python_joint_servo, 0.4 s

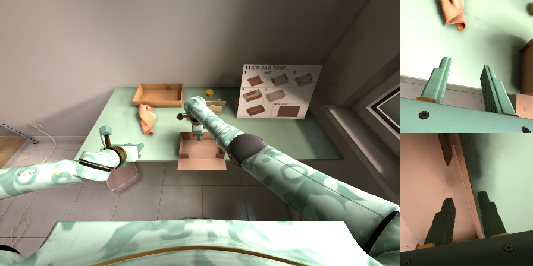R joints 56 -20 -27 29 37 -101 153, 535 3 803, -1 -7 -100, 100 -1 -1, 30. L joints 45 69 -80 137 26 -80 -72, 406 265 918, 71 -1 -71, -1 -100 1, 39. Torso joints 367. Base. Head 0 54. Camera 129 0 1393, 58 0 -81, 0 -100 0
right.servo_j([0.977, -0.352, -0.472, 0.499, 0.647, -1.768, 2.677])
right.gripper.move(0.030)
left.servo_j([0.790, 1.207, -1.405, 2.397, 0.461, -1.392, -1.258])
left.gripper.move(0.039)
torso.move(0.367)
base.move(0.000, 0.000, 0.000)
head.move(0.000, 0.948)

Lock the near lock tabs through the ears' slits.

right.servo_j([0.913, -0.333, -0.417, 0.789, 0.748, -2.096, 2.821])
right.gripper.move(0.040)
left.servo_j([0.790, 1.206, -1.405, 2.397, 0.461, -1.393, -1.258])
